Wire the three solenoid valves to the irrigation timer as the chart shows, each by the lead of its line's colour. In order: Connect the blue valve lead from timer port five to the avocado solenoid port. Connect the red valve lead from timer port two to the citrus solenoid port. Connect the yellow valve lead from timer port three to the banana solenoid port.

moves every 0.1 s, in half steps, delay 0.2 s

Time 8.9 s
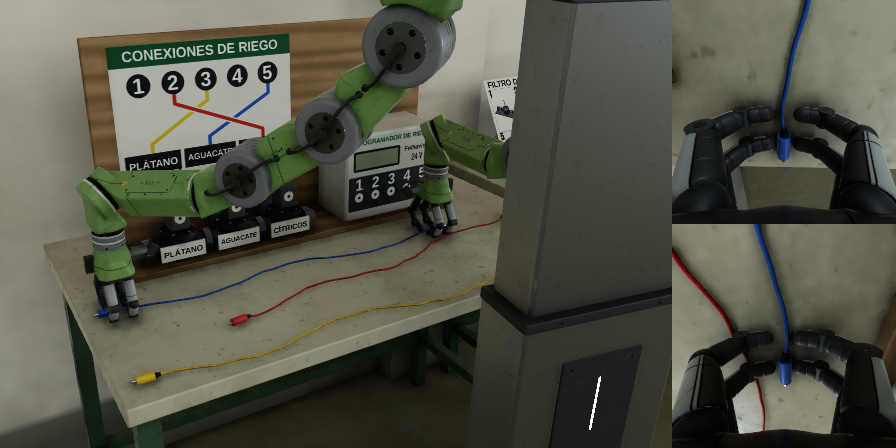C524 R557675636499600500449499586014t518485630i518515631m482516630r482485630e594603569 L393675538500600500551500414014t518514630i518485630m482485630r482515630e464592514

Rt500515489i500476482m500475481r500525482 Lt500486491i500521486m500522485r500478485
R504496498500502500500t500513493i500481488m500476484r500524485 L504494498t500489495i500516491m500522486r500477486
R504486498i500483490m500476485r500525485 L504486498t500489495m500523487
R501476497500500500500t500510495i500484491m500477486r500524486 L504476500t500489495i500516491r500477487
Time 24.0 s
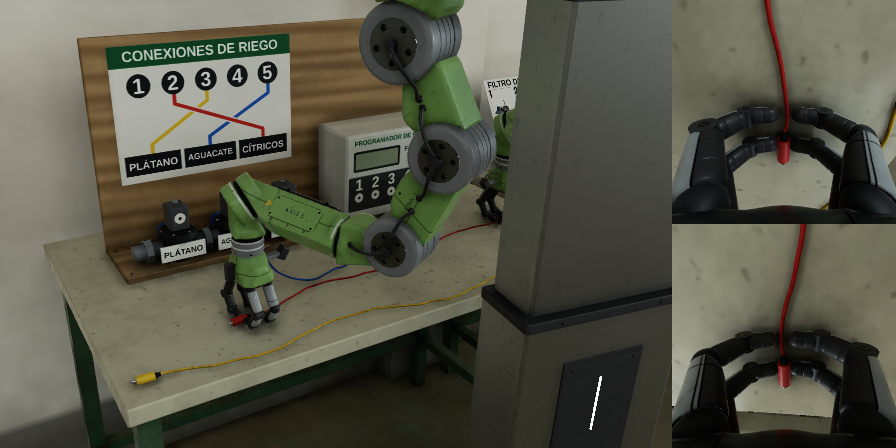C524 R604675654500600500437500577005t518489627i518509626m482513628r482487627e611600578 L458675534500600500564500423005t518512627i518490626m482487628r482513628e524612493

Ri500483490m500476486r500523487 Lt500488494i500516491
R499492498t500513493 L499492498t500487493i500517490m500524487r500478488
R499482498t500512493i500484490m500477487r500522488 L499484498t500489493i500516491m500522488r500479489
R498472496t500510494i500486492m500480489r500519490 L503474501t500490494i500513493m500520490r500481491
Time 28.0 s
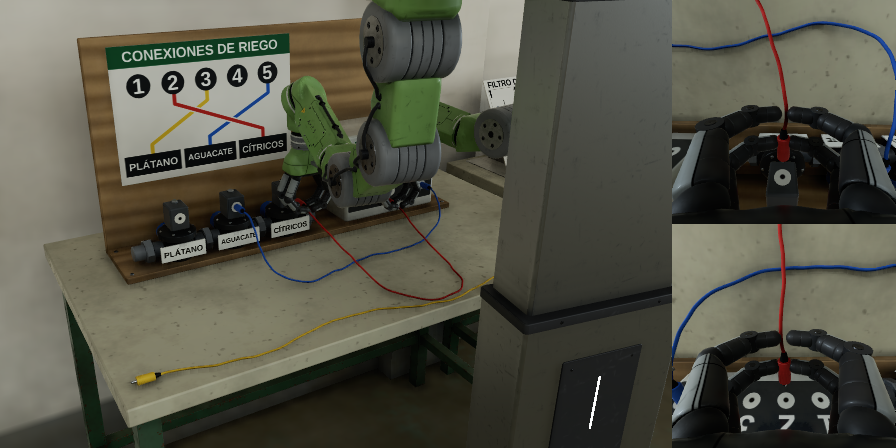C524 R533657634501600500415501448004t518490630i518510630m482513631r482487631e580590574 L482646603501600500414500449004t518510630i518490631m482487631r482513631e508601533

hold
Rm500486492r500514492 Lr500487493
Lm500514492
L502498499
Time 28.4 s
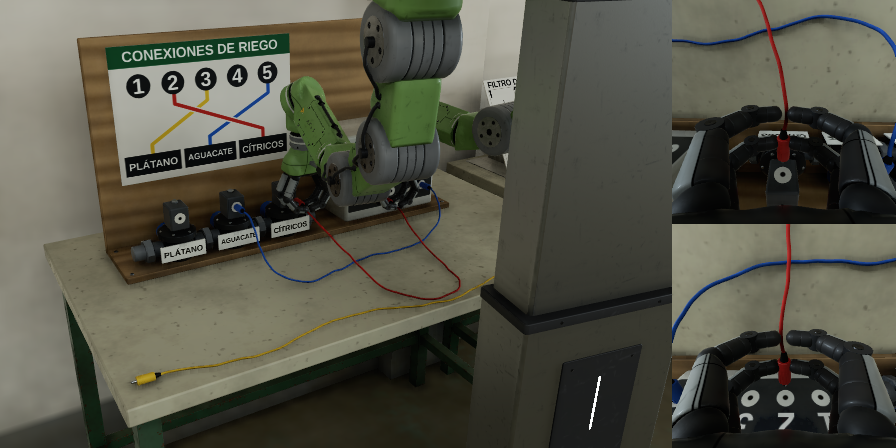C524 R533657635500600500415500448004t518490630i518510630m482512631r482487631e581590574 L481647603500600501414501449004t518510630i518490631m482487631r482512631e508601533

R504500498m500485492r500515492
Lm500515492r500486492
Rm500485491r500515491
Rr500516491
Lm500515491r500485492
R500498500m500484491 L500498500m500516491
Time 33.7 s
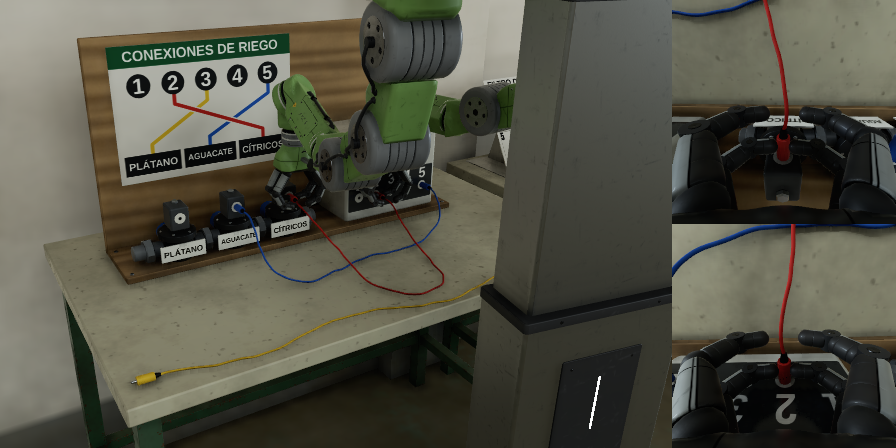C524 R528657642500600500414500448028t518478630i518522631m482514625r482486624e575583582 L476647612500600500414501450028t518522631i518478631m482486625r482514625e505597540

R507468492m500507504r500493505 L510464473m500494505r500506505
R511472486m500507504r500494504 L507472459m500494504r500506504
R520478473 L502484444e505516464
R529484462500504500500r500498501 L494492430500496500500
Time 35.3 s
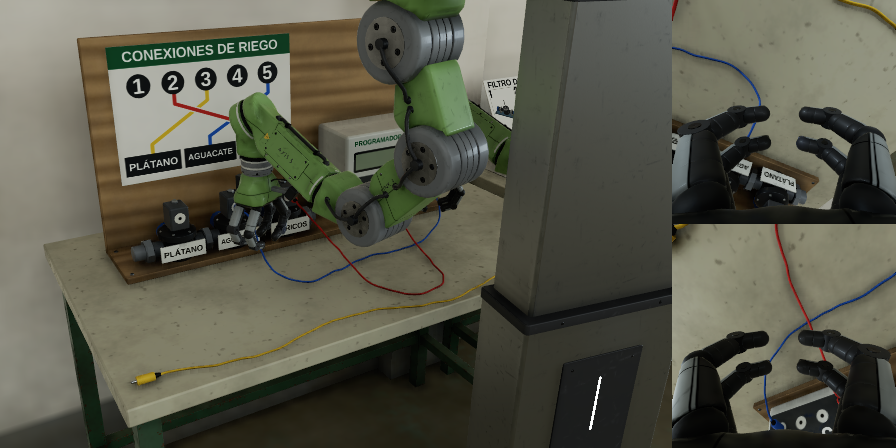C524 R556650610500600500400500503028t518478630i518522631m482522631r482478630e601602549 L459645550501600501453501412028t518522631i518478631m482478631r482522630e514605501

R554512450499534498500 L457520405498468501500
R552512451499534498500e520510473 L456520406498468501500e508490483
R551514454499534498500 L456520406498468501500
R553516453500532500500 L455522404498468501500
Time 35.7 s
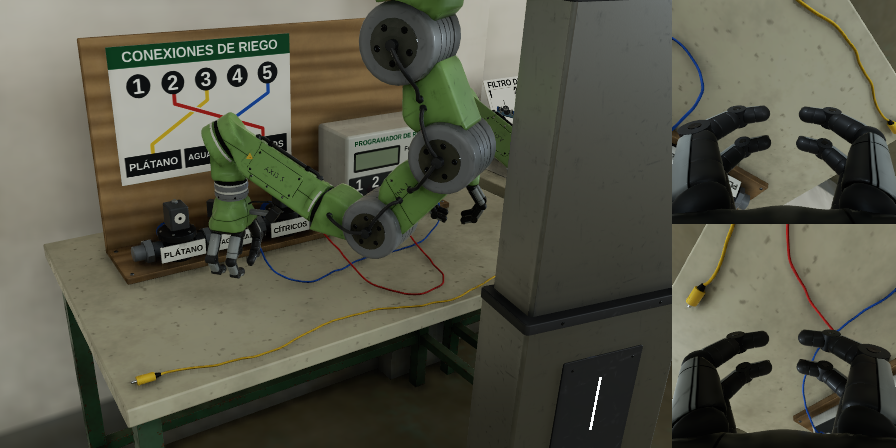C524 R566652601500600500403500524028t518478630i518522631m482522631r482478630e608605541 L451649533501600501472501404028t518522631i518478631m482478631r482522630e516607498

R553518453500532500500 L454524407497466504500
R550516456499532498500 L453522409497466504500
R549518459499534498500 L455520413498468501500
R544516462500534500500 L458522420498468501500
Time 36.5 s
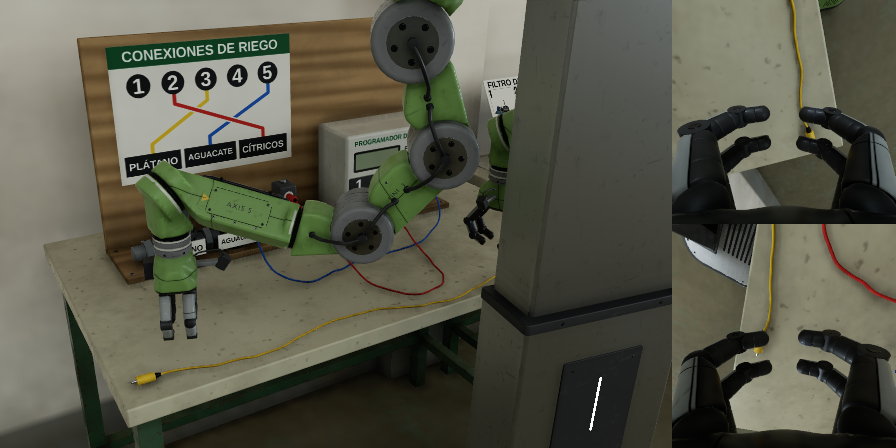C524 R585659584500600500425499567028t518478630i518522631m482522631r482478630e621610519 L433658497501600501520501402028t518522631i518478631m482478631r482522630e509607494

R520512486500534500500 L477514466498466501500
R515512491500530500500 L482512475498470501500
R508510494500524500500 L490510483498476501500
R505508497500516500500 L496508491498484501500
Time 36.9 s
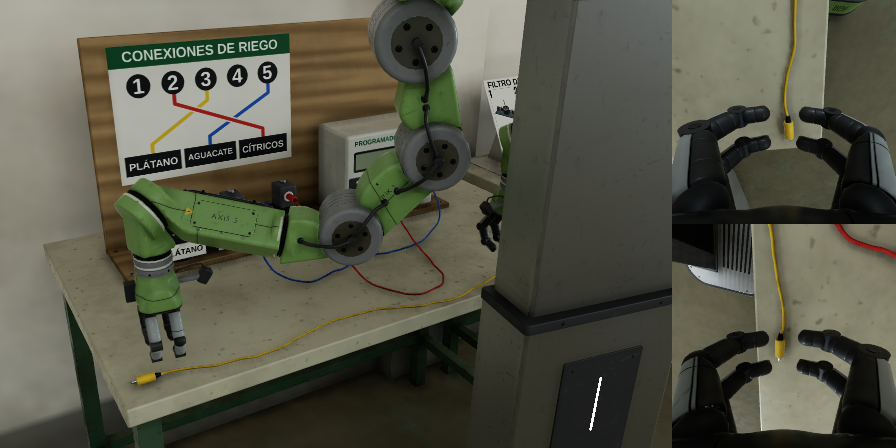C524 R590661581500600500444500583028t518478630i518522631m482522631r482478630e624610513 L427662488501600501543500410028t518522631i518478631m482478631r482522630e504607492

hold
R504502500500502500500 L500498500501498502500
R502500499
hold
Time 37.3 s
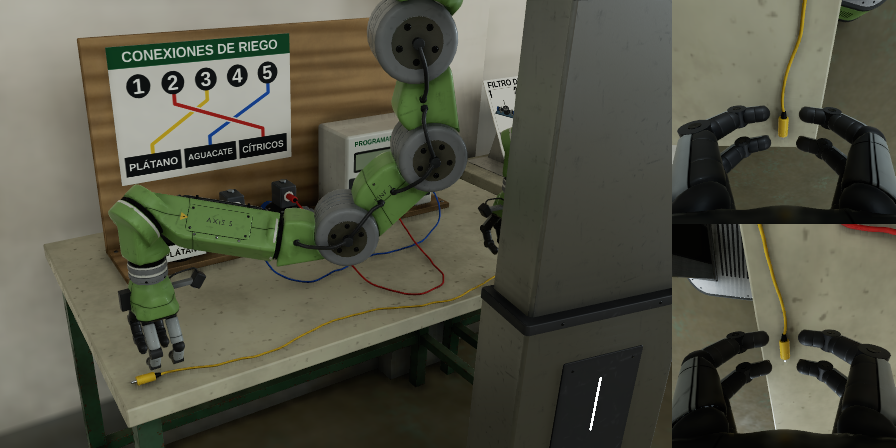C524 R591663580500600500452500588028t518478630i518522631m482522631r482478630e624610511 L426663487500600500552500414028t518522631i518478631m482478631r482522630e502606492

hold
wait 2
R501502502
hold
hold
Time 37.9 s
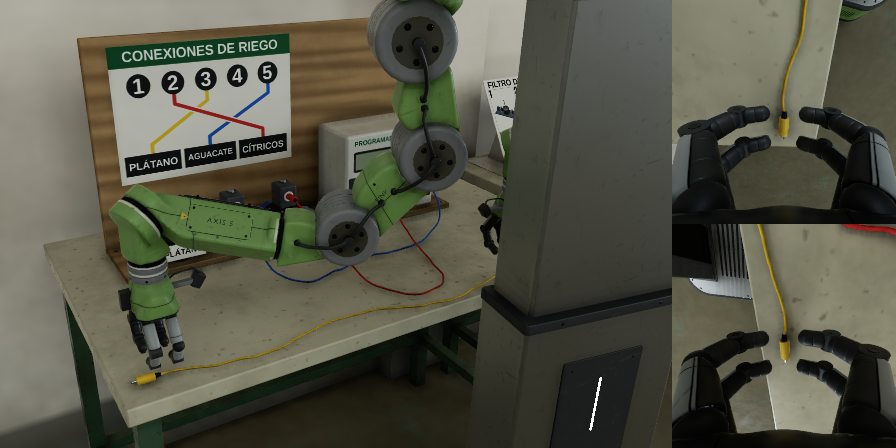C524 R591663580500600500452500588028t518478630i518522631m482522631r482478630e624610511 L426663487500600500552500414028t518522631i518478631m482478631r482522630e502607492

hold
R500510500 L502508499
R502520499500498500500 L502520499500502500500
R502530499 L502528499
R501532497500498500500 L502532499498502501500
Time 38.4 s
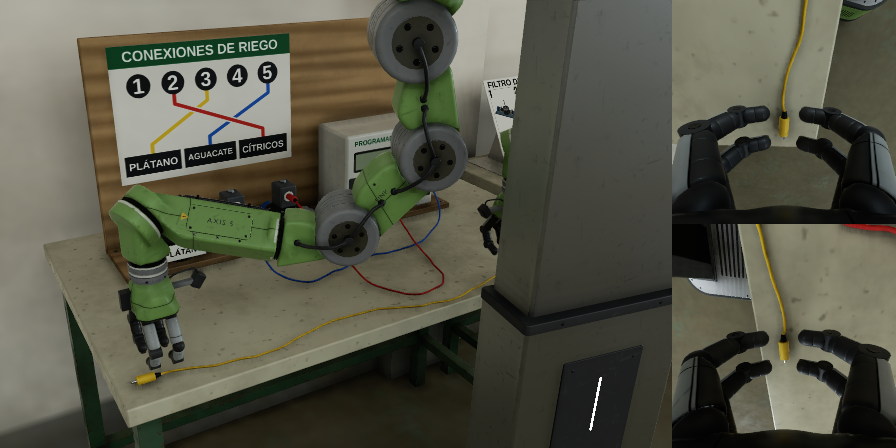C524 R591664580500600500452500588028t518478630i518522631m482522631r482478630e624611512 L426664487500600500552500414028t518522631i518478631m482478631r482522630e502607492

R501534497500498500500 L502534499
R502534499 L504534498500502500500
R502528499 L502526499
R502518499 L502516499
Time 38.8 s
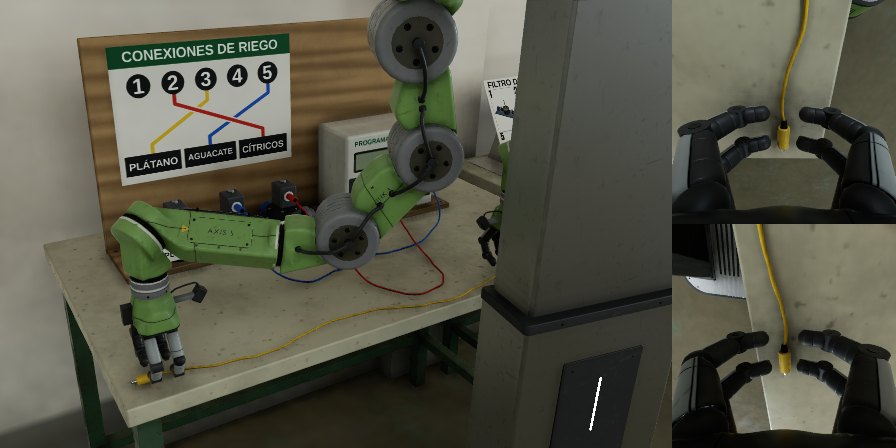C524 R591672580500600500451500587028t518478630i518522631m482522631r482478630e624612511 L426672487500600500550500414028t518522631i518478631m482478631r482522630e502609492

R502508499 L502508499
R502504499500498500500
hold
Rm500501501
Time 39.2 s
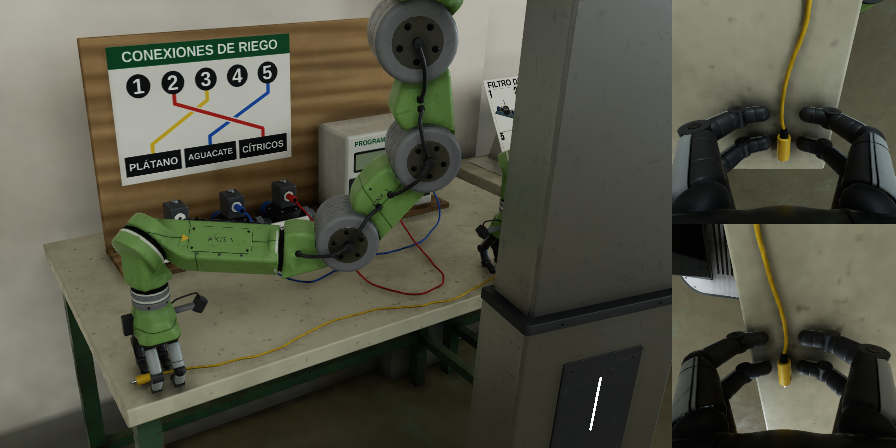C524 R591675580500600500451500587028t518478630i518522630m482521630r482478630e624612511 L426675486500600500550500413028t518522630i518478630m482478630r482522630e502609492

Rt500503501i500498501m500498501r500502501 Lt500497501i500502501m500502501r500498501
Rt500509501i500492501m500492501r500508501 Lt500492500i500508500m500508500r500492500
Rt500505500i500494500m500495500r500506500 Lt500497500i500503500m500503500r500497500
Rt500506497i500490495m500490495r500510495 Lt500494497i500511495m500511495r500489495
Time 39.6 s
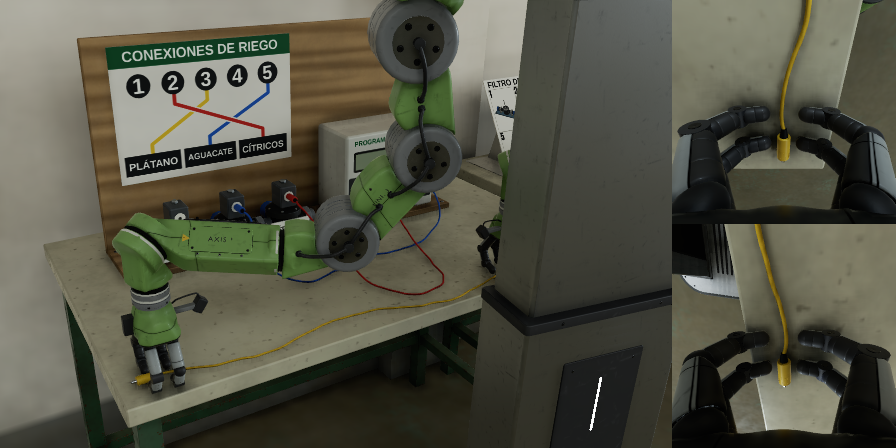C524 R591675580500600500450500587022t518481631i518520630m482519630r482480630e624612511 L426675486500600500550500413022t518519631i518480630m482480630r482520630e502609492

Rt500512492i500481488m500481488r500519488 Lt500488492i500519488m500519488r500481488
Rt500516490i500476483m500476483r500524483 L503502501t500484490i500524484m500524484r500476484
Rt500513493i500481489m500477486r500523486 Lt500487493i500519489m500522486r500478486
Rt500510495m500477486r500523486 Lt500489495i500515492m500522487r500477486
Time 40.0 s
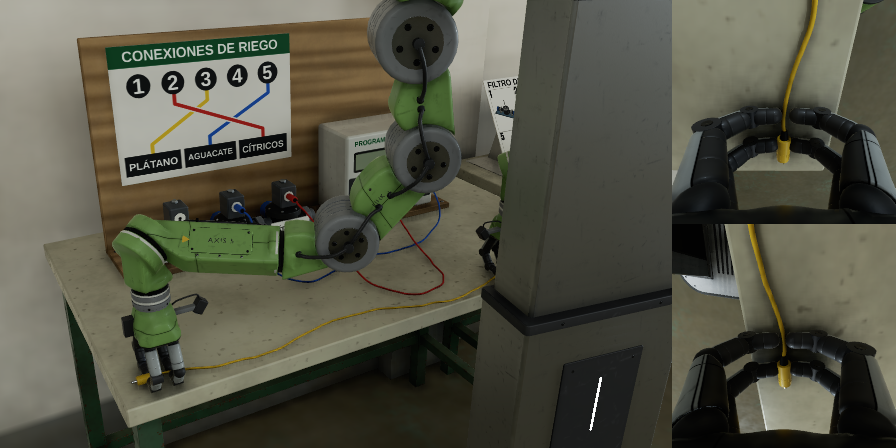C524 R591675580500600500450500587000t518492625i518507624m482512627r482487627e624613511 L426675486500600500550500413000t518509625i518494624m482488626r482513627e502609492

R502498499t500511495i500483491m500476486r500524487 L502496499
R502492499r500523487 L502490499t500488494i500517490m500523487r500476486
R502482499t500510494i500485491m500478487r500522488 L502482499t500489494i500516490m500522488r500477487
R499474498t500508496i500487493m500481490r500520490 L504474500t500491495i500514492m500520490r500479489
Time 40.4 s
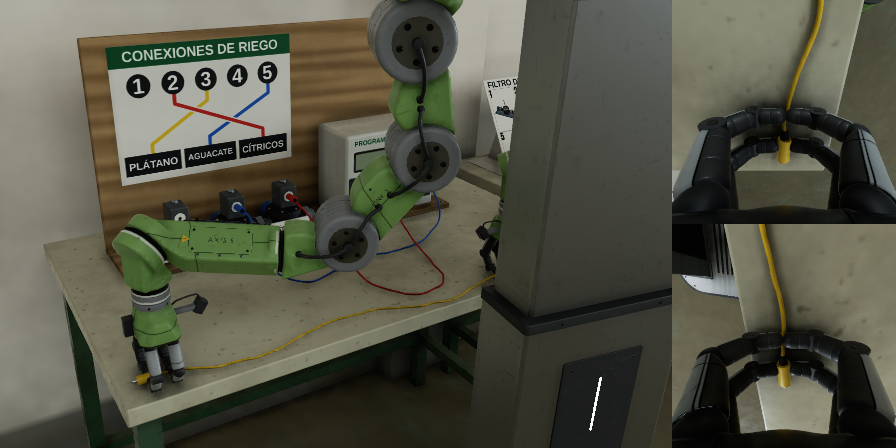C524 R591675580500600500450500587000t518493627i518507627m482512629r482487628e624612511 L426675487500600500550500413000t519508627i518494626m482488627r482513628e502609492

R496468497t500506497i500490495m500484492r500517493 L508468503t500492496i500512494m500518492r500481490
R496464495t500505498i500492497m500486493r500514494 L509462505t500494497i500509496m500515494r500483492e507502501
R493466494t500503499i500495498m500488495r500512496 L511464504t500495498i500507497m500512495r500486493
R496478495t500502499i500497499m500490496r500510496 L506476504t500496499i500505499m500510496r500488495
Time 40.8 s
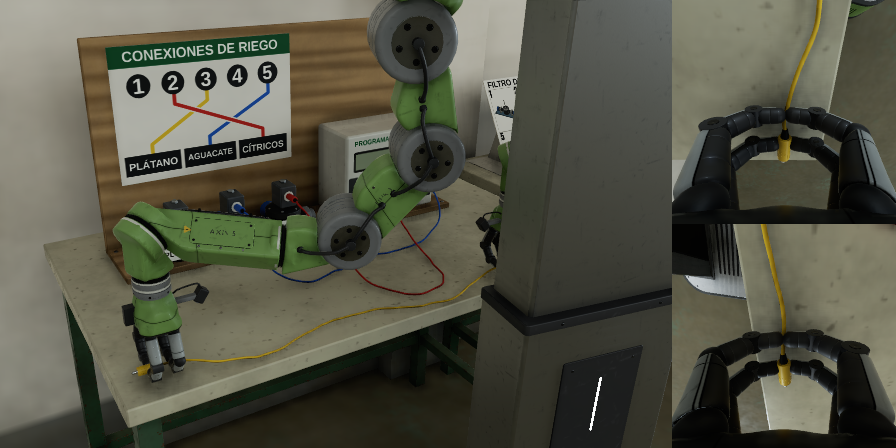C524 R590669580500600500450500587000t518493628i518507628m482512630r482487630e625612511 L427669487500600500550500413000t519508628i518494627m482489629r482513630e503608492

R499492498t500501500i500498500m500492497r500508497 Lt500498499i500503499m500508497r500490496
Ri500499500m500493497r500507497 Li500501500m500507498r500491497
Rt501500500i500500501m500494497r500506498 Lt500499499i500501500m500506498r500492497
Rm500494497 Li500500501m500505498r500493497
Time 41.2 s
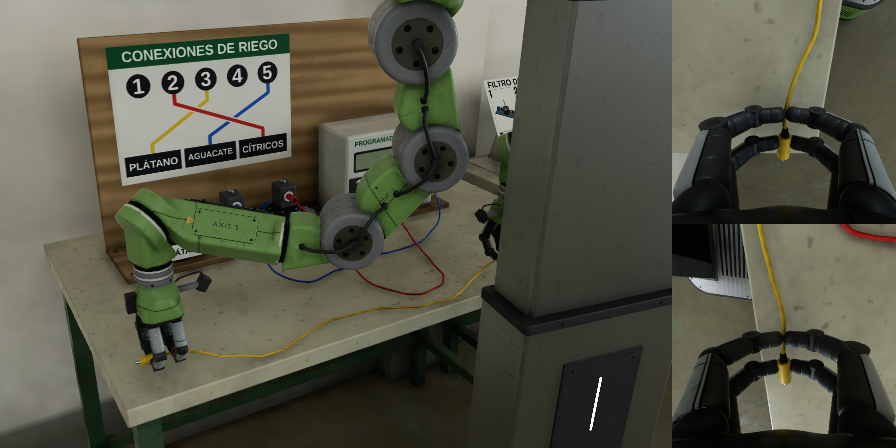C524 R589665579500600500450500587000t518492630i518508629m482513632r482487631e625611512 L428665488500600500550500413000t519508630i518493629m482488631r482514632e504608492

Ri500501500m500495498r500505498 Lt499500500i500499500r500494497
Rt499500500r500505498 Li500499500m500505498
Lm500504498
Rt499499500m500495498 Lt501500500r500495498
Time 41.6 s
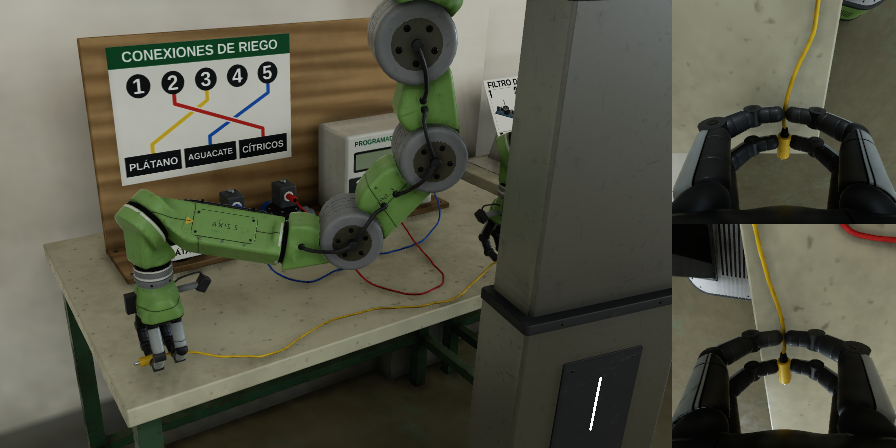C524 R589665579500600500450500587001t519492630i518509630m482513632r482487632e625611512 L427665488500600500550500413001t518508630i518492630m482487632r482514632e504608492

Rr500504498 L502498499
R497490504501492502500 L504488505500508500500m500504498
R494476510502480504500t500499501i500501501m500497498r500503499 L505472515500520500500t500501500
R482468522502466508500m500496498r500504499 L508462536500534500500
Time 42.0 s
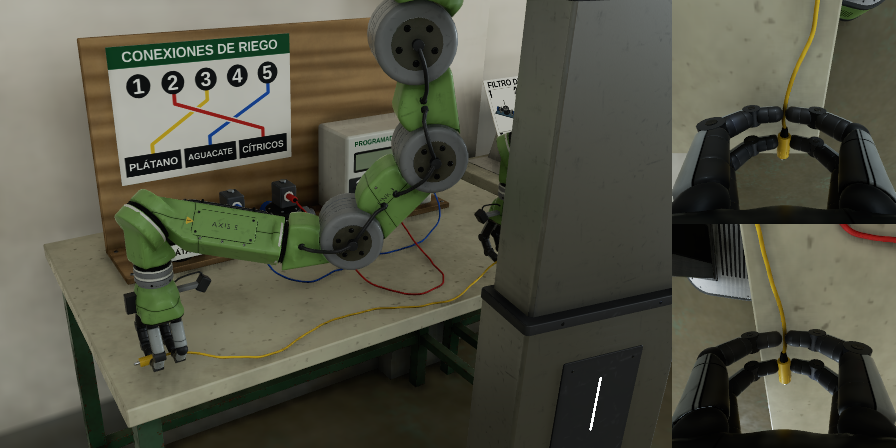C524 R589665579500600500448500586003t518491630i518509630m482513632r482486632e625611512 L428665488500600500548500412001t519508630i518491630m482487632r482514632e504608492

R467468538502456510500m500496497r500505498 L511460557500544500500
R455470554502450510500m500495497 L512460576500548500500t500501501i500498501m500503499r500496498
R448474564502448510500r500506497 L512462592500550500500m500504498
R445480570502448510500m500494497r500507497 L511466599502550499500r500495497
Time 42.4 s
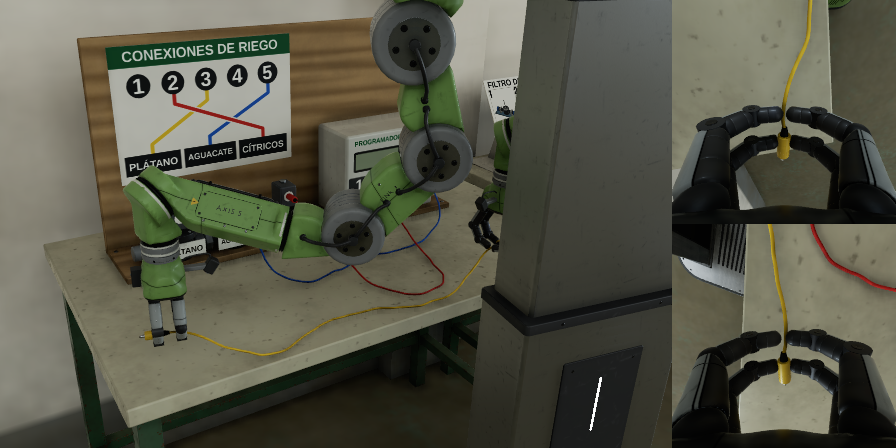C524 R583659585495600501429495570004t518490631i518510631m482513632r482486632e622611516 L429658497500600500525500403002t519509630i518491630m482487632r482514632e505607494

R444484573502450510500m500494496 L510472601502550499500m500505497
R444486573503450512500m500493496r500507496 L506474601502550499500r500494497
R445488575503448512500r500508496 L506476601502550499500m500506497r500494497
R445494575503448512500m500492496 L504478602502552499500r500493496
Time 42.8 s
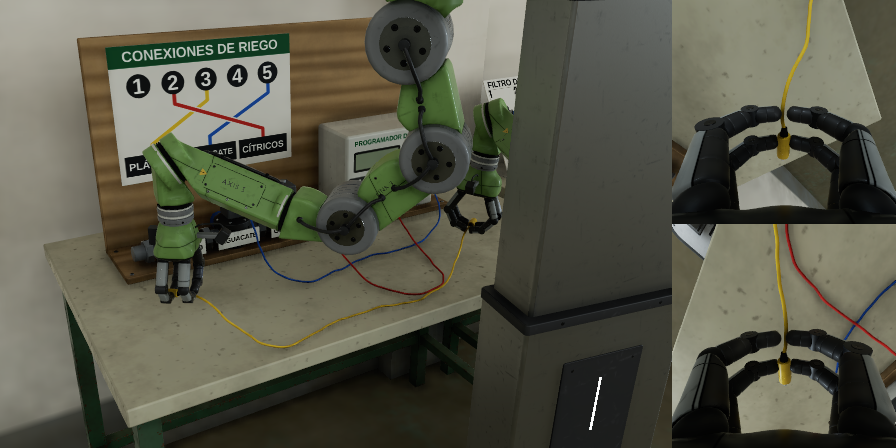C524 R571655600488599499408489538004t518490631i518510631m482513631r482487632e614611532 L431651518500600499488499401004t519510631i518490631m482487632r482513632e505605498

R445496575505450511500r500509496 L501480601502552499500m500507497
R446498577505450511500 L498484603502550499500r500492496
R446500578503448512500m500491496 L496486604502550499500m500508496r500492496
R451502579503448512500m500490495r500510495 L492490601502550499500r500491496
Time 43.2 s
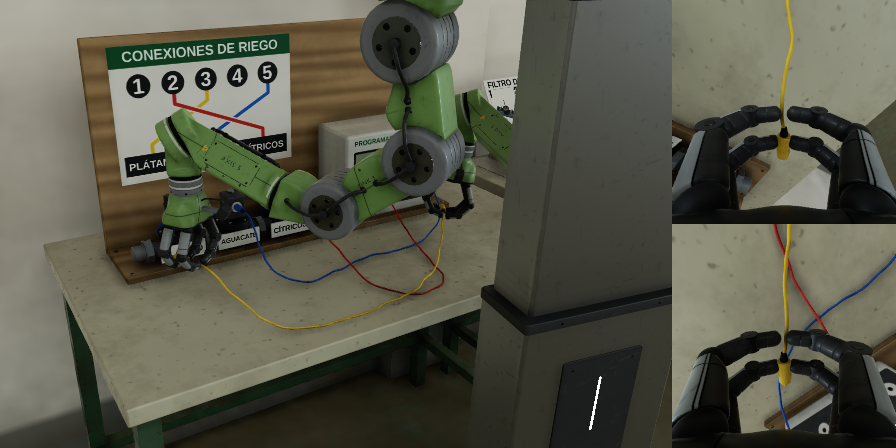C524 R558654616482598494402482501004t518490631i518510631m482513631r482487631e605607550 L431647540500600499452499412005t519510631i518489631m482487632r482513631e499602505

R455506574505450511500 L488494592503550501500
R462508564505456511500e468448573 L485498580503544501500m500509496r500491495e482496526
R469510552504462509500m500489495r500511495 L484502565503536501500m500509495r500490495e469492541
R480508538503476507500m500489494r500511494e480464547 L484502545500524500500m500510495e472490535
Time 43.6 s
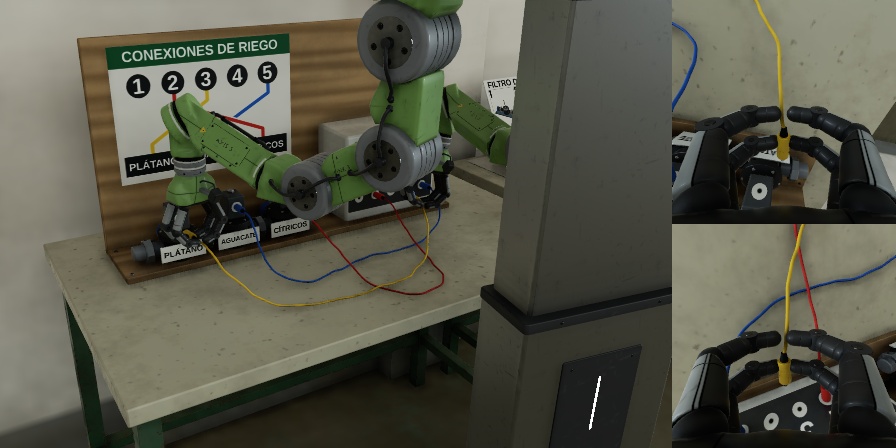C524 R547655633478597488410475465004t518490631i518510631m482513631r482487631e596600569 L429646561500600499424500435005t519510631i518489631m482487632r482513631e491599516

R487506524 L488502530e482492524
R493500514m500488494e494488512 L492500517r500489495e489496514
R499502503r500512494e496494506 Lm500511495
Re499494503 Lm500511494r500489494
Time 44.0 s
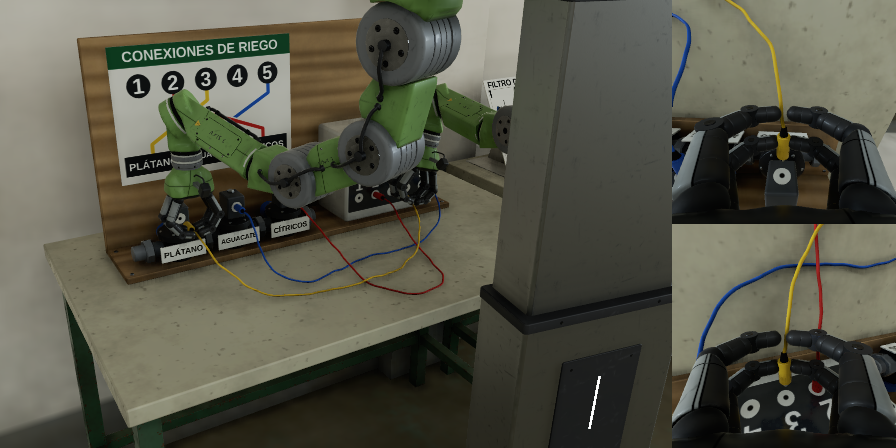C524 R542657640476596485417472452004t518490631i518510631m482513631r482487631e591591580 L426647571501600499415500447005t519510631i518489631m482487631r482513631e485597523

Rm500487494 Lm500512494
Rm500487493r500513493 Lr500488494
Rm500486493
Lm500513493r500488493
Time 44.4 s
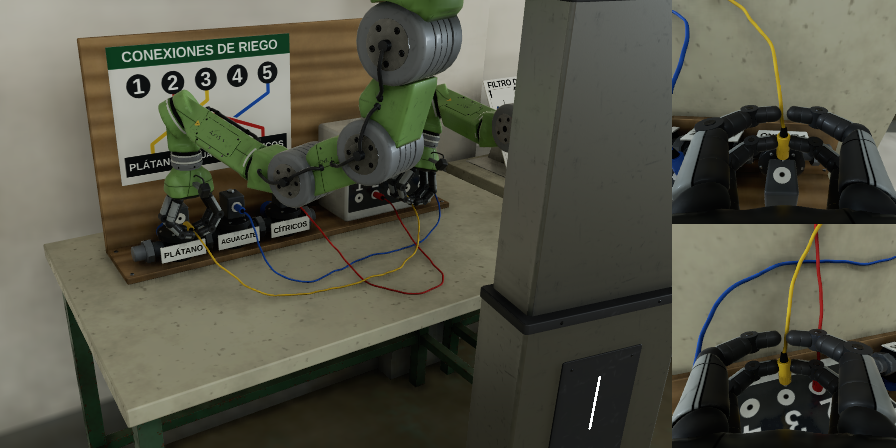C524 R542657641476596486417472452004t518490631i518510631m482513631r482487631e591591580 L425647571500600500415500447005t519510631i518489631m482487631r482512631e485596523

Rm500486492r500514493 Lr500487493
hold
Rr500514492 Lm500514493
R501498502m500485492r500515492 L501496502m500514492r500487492
R499498503 L498494505r500486492
R498498505m500485491 L497494508m500514492
R496498506r500515491 L496496506500502500500m500515492
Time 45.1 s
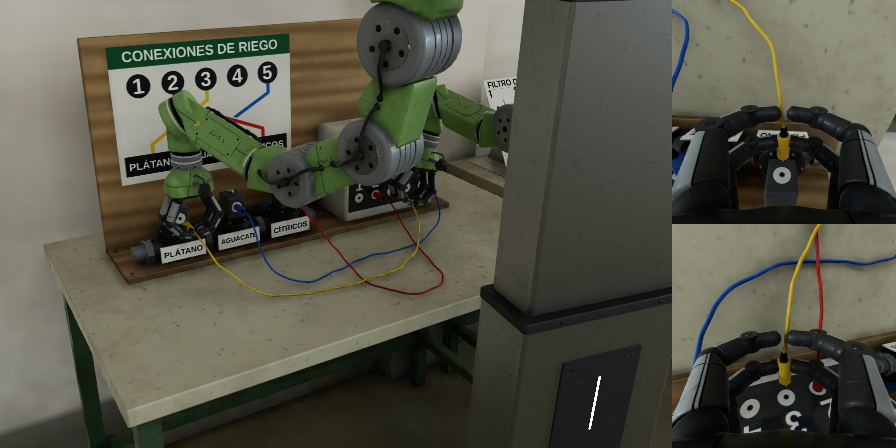C524 R542657641476596486417472452004t518490631i518510631m482513631r482487631e591591580 L425647571500600500415500447005t519510631i518489631m482487631r482513631e485596524

R497496508m500484491r500516491 L496496506
R498498505 L498496505m500515491r500485491
R497498508m500484491 L499496507501500502500
R496498506m500483490 L499498507m500516491
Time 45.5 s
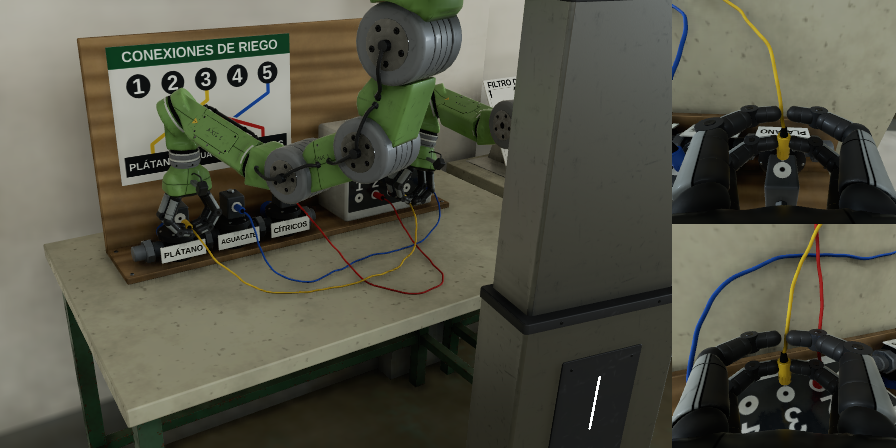C524 R541657642476596486417472452004t518490631i518510631m482512631r482487631e590589582 L424647573501600500415500447005t519510631i518489631m482488631r482512631e484595525

R496498506r500517491 L496498506
R498498505r500517490 L496498506r500484491
R499498507500500500500 L497498508m500516490
R497500508 L497500508m500517490r500484490
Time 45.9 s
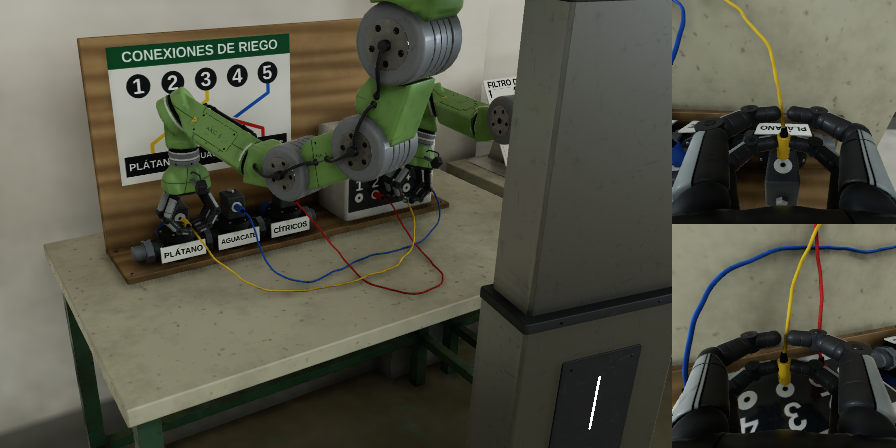C524 R540657644476596486417472452004t518490631i518510631m482512631r482487631e589588584 L423647574500600500415500447005t519510631i518489631m482488631r482512631e483594526

R497498508m500482489r500518490 L498500505r500483490
R498498505 L498496505
R497494508r500518489 L497494508
R497494508 L497494508m500518489
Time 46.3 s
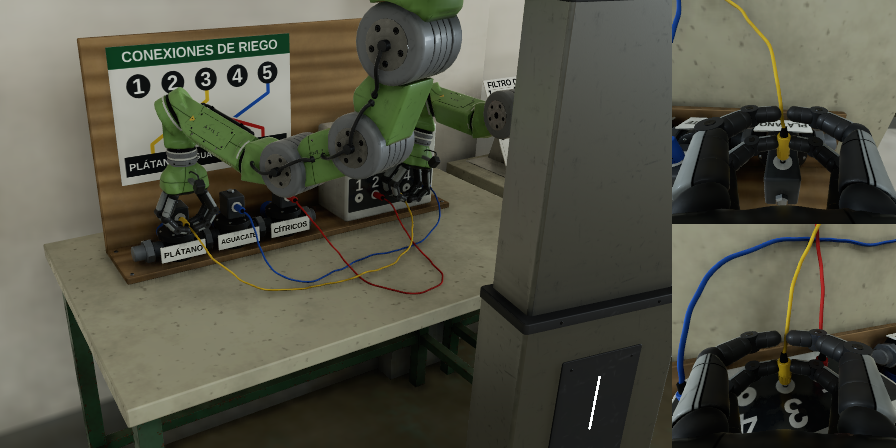C524 R539658646476596485417472452004t518490631i518510631m482512631r482488631e588586586 L422647576500600500415500447005t519510631i518489631m482488631r482512631e482593527

R496496511 L496496511r500482489
R494496512m500481488r500519489 L495496513
R493496514 L493496514
R492494517 L492496517
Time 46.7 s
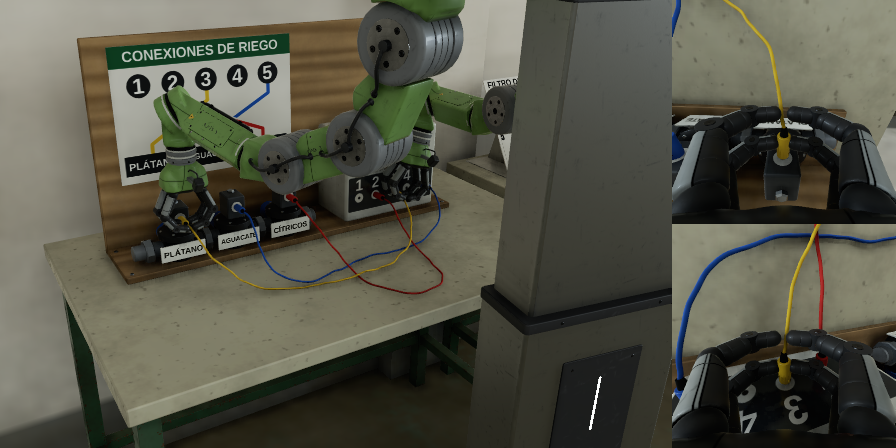C524 R538657647476596485417472452004t518490631i518510631m482512631r482488631e587584588 L421646577500600500415500447005t519510631i518489631m482488631r482512631e481592529

Rr500519488 Lm500519488
R494496512i500501500r500520488
Rm500480487 L497496508r500481488
hold
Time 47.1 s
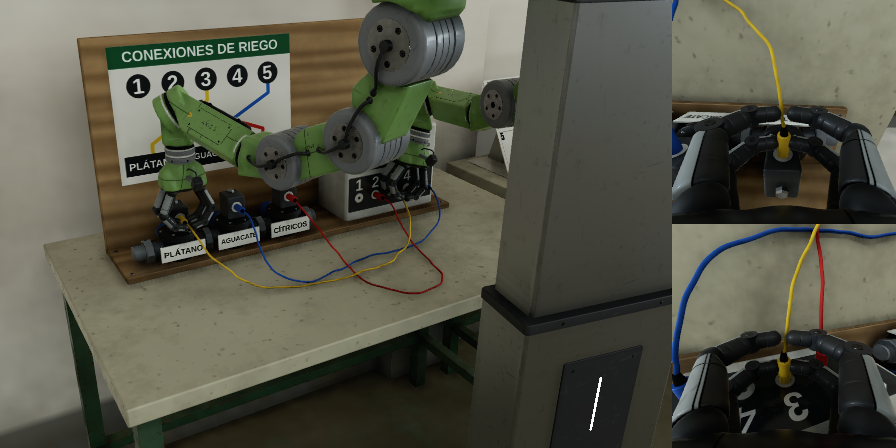C524 R538658648476596485417472452004t518490631i518510631m482512631r482488631e586581590 L421647578500600499415500447005t519510631i518489631m482488631r482512631e479591530

hold
R499494507 L500496504
R501494502i500499500r500520487 L501496502m500519487r500480488
R502496499m500480486r500521487 L504498498m500520487r500480487
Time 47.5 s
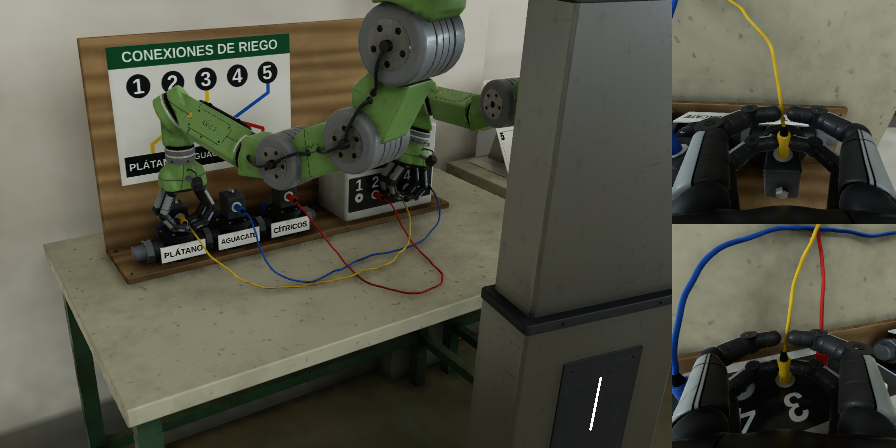C524 R537658648476596485417472452005t518490631i518511631m482512631r482488631e586581590 L421647578500600500415500447005t519510631i518489631m482488631r482512631e479591530

R505496497m500479486 L505498496
hold
R504496498 Lm500520487
Lr500479487
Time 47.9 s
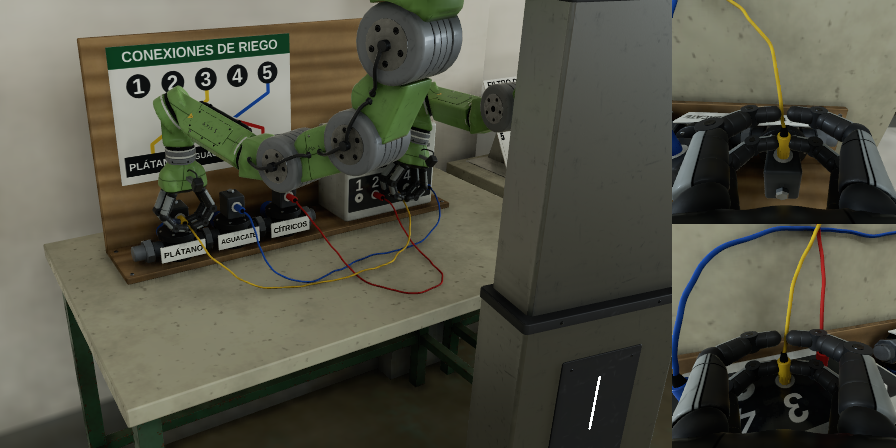C524 R538658648476596485417472452004t518490631i518510631m482512631r482488631e587583589 L421647578500600500415500447005t519510631i518489631m482488631r482512631e480592529

Rr500521486
hold
Rm500478486
Rm500478485r500522486 L505496496m500521486r500479486
L506496495
L506496495r500478486
Ri500501500
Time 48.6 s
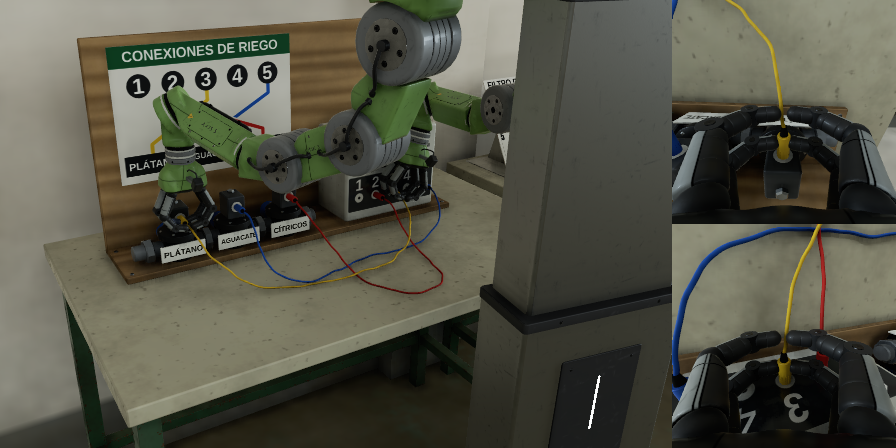C524 R538658648476596485417472452004t518490631i518510631m482512631r482488631e587584588 L421647578500600500415500447005t519510631i518489631m482488631r482512631e480592529

Rr500522485
Rm500477485
R504496498t500494500i500506500m500483486r500517487 L505498496t500506500i500494500m500516487r500483487
R501500502t500488500i500512500m500489488r500510489 L502500499t500512500i500487500m500509489r500490489
Rm500491488r500508489 L503500501m500507489r500492489
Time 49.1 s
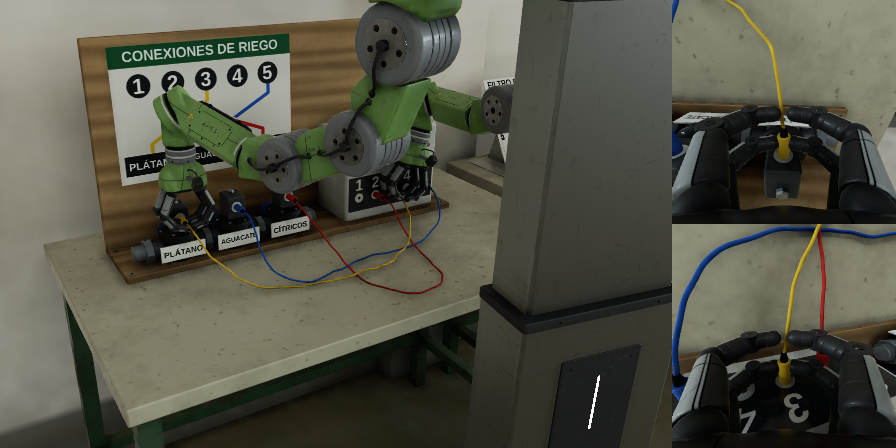C524 R538658648476596485417472452005t518490631i518511631m482512631r482488631e587584588 L421647578500600500415500447005t519510631i518489631m482488631r482512631e481592529

Ri500506500m500493490r500506491 Li500493500m500506491r500494491
Ri500502500m500494493r500505493 Li500498500m500505494r500495494
Rm500496495r500504495 Lm500503496r500497496
Rm500497497r500502497 Lm500502498r500498497
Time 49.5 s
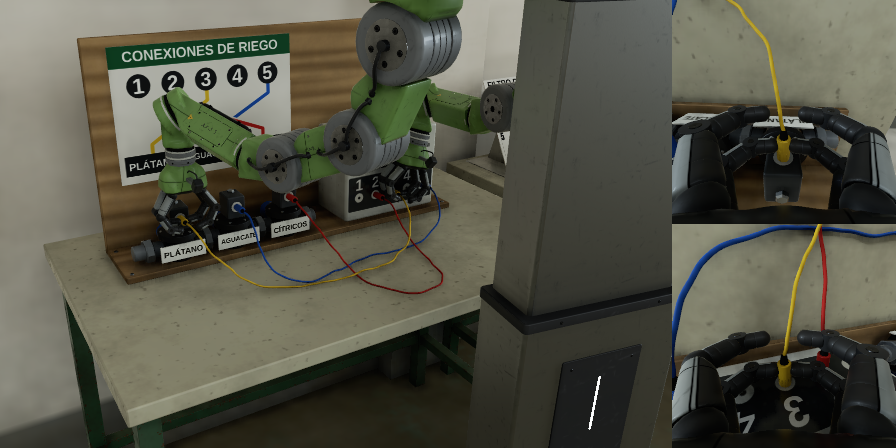C524 R537659648476596485417472452027t518479631i518522631m482513626r482487626e587583589 L421648578500600500415500447028t519521631i518478631m482487626r482513626e480592529

R504496500500500500500m500498499r500501500 Lm500500499r500500499
R508484498m500500501r500499501 L503482496m500499501r500501500
R514462498m500501502r500498502 L506460493m500497502r500502502
R523442483m500503503r500496503 L515440480m500494504r500505504
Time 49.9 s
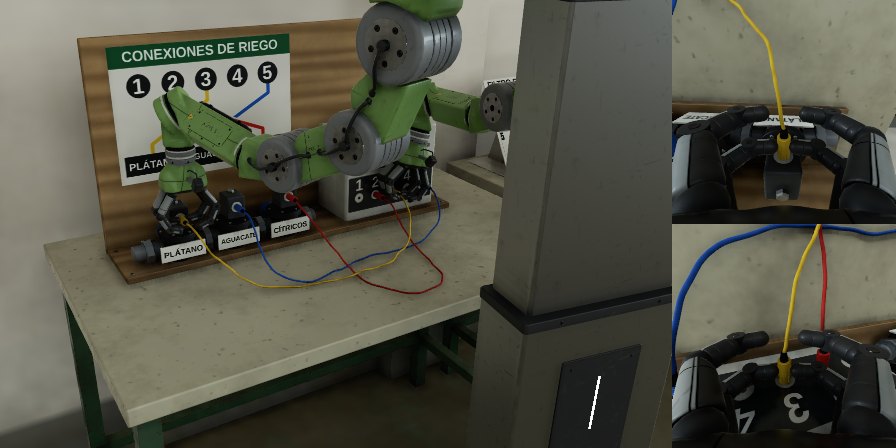C524 R537658648476596485417472452028t518478631i518522631m482514625r482486625e587583589 L421647578500600500415500447029t519522631i518477631m482486625r482514625e480592529

R531428459m500507504r500493504 L529426458m500493505r500507505
R537426434502500495500m500507504r500493504 L541424436m500494504r500506504
R542430420506498488500 L546430423
R545442412509498482500 L549444417499502498500
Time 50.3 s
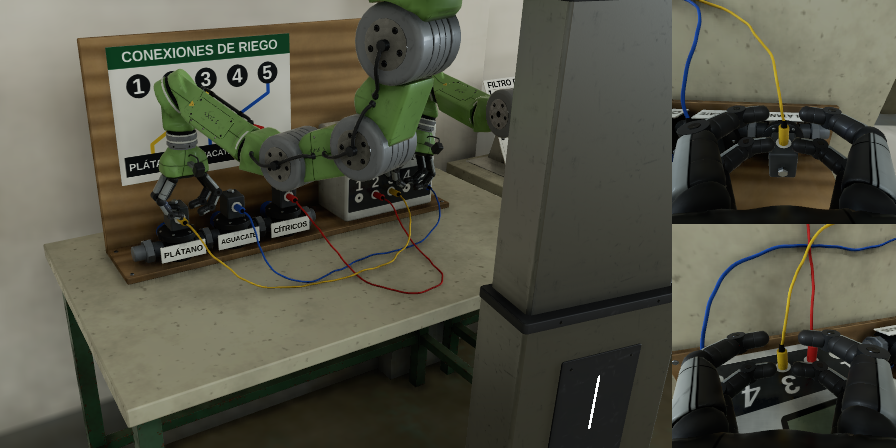C524 R542645644476596487417473452028t518478631i518522631m482518629r482482628e592587580 L424634573499600500415499447029t519522631i518477631m482480629r482519629e485590524

R547456412512498474500 L551456416
R541472423511498473500 L546470425
R531486443510498475500 L535484444
R520496466507498481500 L522494467496502497500
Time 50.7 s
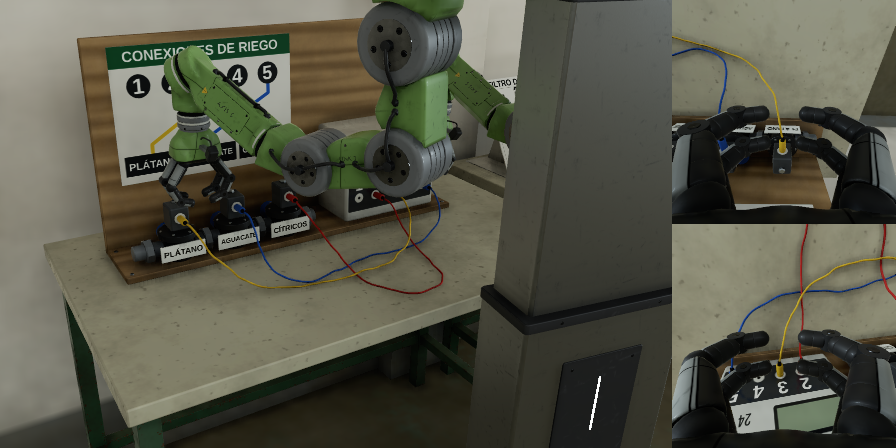C524 R552633626490599496414489450028t518478631i518522631m482521630r482478630e596590562 L434622556498600501415499448029t519522631i518477631m482478631r482521631e495587513

R508500485 L509500487
hold
hold
hold
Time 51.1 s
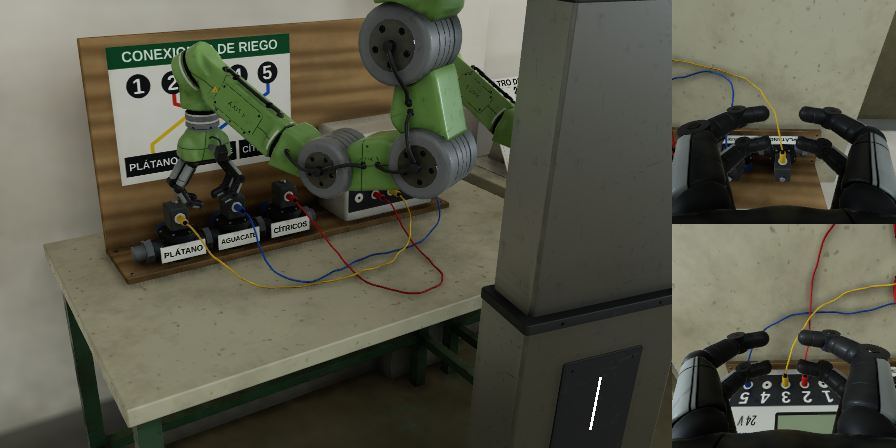C524 R555632620500600501414500449028t518478631i518522631m482521630r482478630e597590558 L438621550499600500414500449029t519522631i518477631m482478631r482521631e498587510

hold
R505500496
R505500496
R503500496
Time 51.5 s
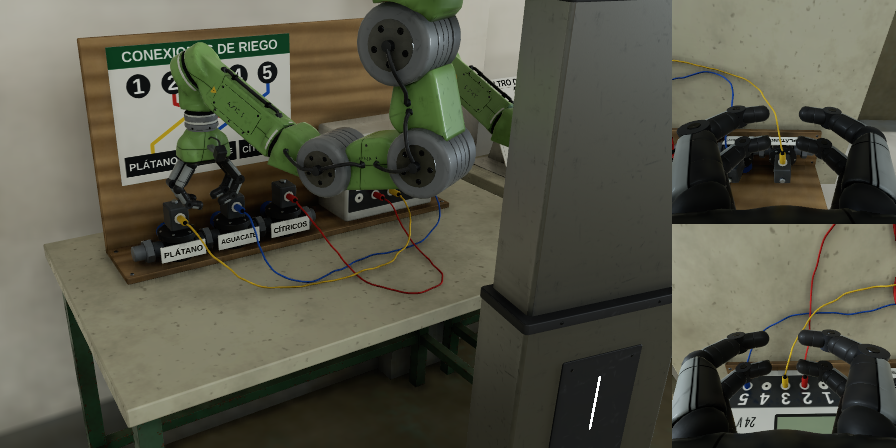C524 R555632620500600500414500448028t518478631i518522631m482521630r482478630e597590558 L438621550500600500414500449029t519522631i518477631m482478631r482521631e498586510

hold
hold
hold
hold
